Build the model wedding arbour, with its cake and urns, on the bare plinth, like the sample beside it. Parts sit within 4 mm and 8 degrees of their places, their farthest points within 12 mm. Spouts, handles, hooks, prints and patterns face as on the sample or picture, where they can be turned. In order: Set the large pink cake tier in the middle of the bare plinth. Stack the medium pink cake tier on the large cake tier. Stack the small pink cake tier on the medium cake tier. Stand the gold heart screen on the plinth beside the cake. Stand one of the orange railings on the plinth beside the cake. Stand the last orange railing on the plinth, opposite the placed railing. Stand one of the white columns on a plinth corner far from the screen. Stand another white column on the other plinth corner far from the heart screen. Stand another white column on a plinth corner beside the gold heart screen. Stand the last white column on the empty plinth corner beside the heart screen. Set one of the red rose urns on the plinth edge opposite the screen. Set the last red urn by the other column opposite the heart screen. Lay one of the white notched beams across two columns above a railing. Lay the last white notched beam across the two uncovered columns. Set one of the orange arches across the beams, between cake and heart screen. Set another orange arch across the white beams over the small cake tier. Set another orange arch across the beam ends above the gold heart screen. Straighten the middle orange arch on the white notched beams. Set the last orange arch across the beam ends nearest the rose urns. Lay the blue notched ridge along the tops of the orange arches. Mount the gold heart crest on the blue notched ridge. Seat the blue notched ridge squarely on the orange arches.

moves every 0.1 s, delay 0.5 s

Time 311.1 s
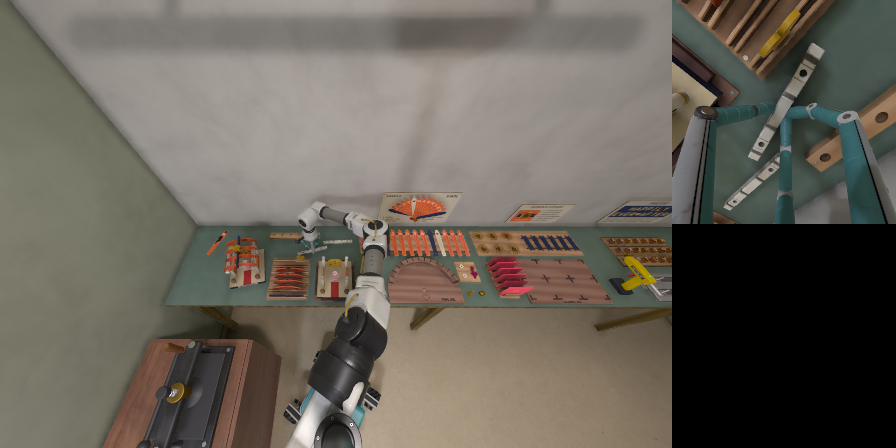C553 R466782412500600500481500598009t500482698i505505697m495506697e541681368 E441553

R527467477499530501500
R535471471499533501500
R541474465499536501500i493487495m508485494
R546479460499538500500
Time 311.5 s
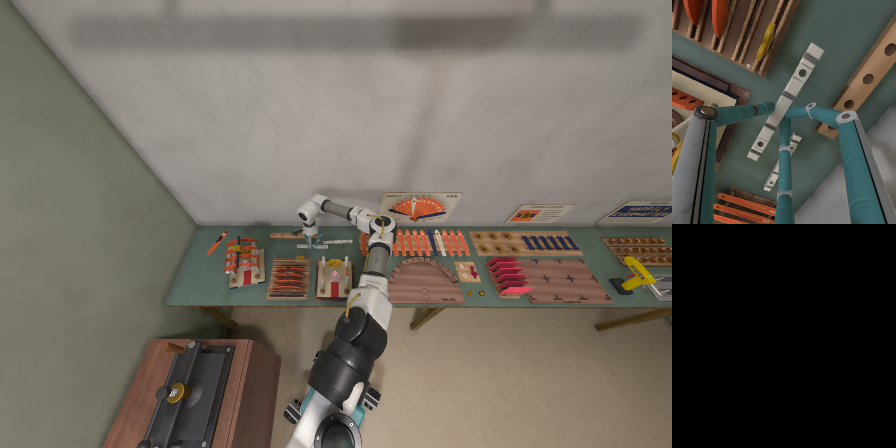C553 R468769411499600501508499600009t500481699i505505697m495505697e545675367 E441553

R548482458499540500500e542451472
R550485458498541501500t500519494i494487496m507484495e540453468
R550486458498541501500e537453465
R550487458498541501500e534453462
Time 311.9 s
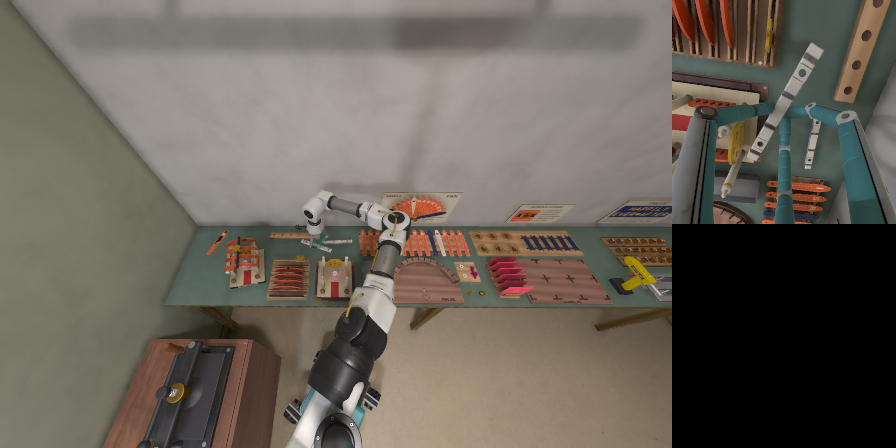C553 R476758404499600501541500591009t500481699i505504697m495504697e556665364 E441553

R549490458498540501500i495487496e529456461
R543495462498536500500e525463464
R537500468499530500500
R525507478499522500500i496486496m506485495
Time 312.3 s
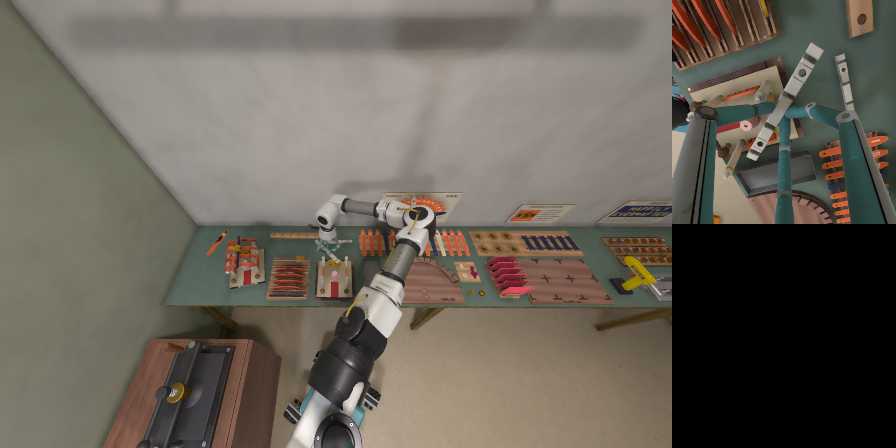C553 R494752390498600501581501559009t500481699i505504697m495504698e573644353 E441553

R515511487499515500500
R506509494
hold
R500501498
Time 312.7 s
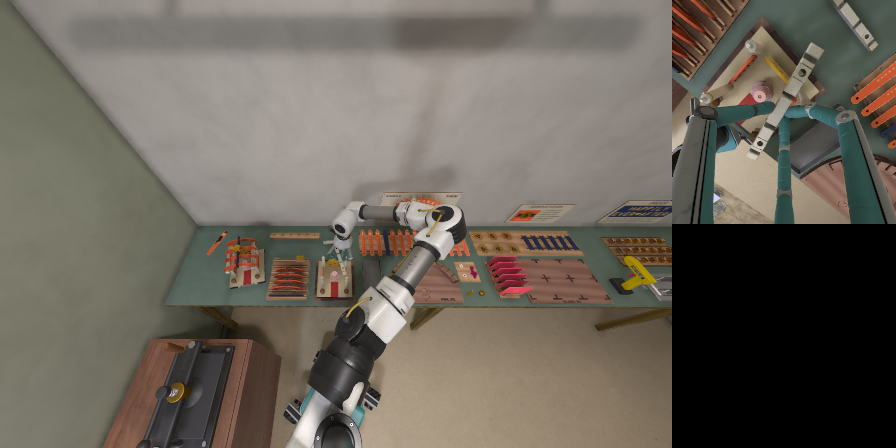C553 R508749378497600501597502523009t500481699i506504698m495504698e580633343 E441553

hold
hold
hold
hold
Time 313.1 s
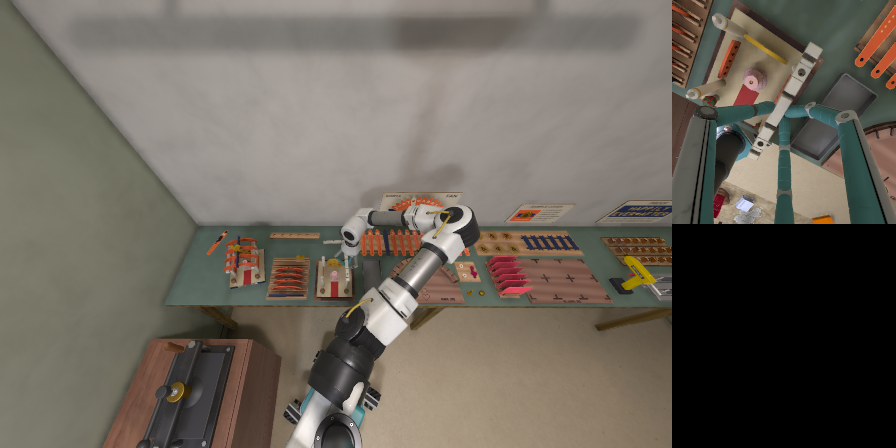C553 R515752373497600500600503501009t500481699i506504698m495504698e583629339 E441553

hold
R498499500
Rt500520493i496487496
hold
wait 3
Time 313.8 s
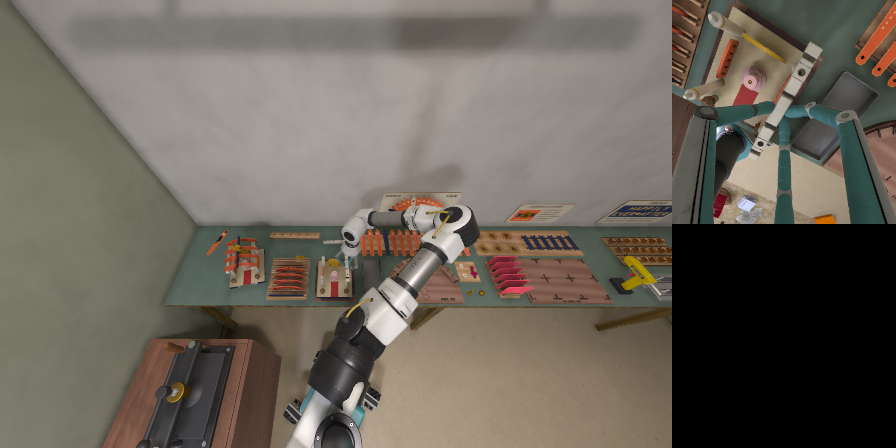C553 R515753373497600500600503501009t500481699i506504698m495504698e582629339 E441553

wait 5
R500499497501501500500
R501500495502503500500
R501501495502504500500
R501502496
R500503498
R500504498
R499505499
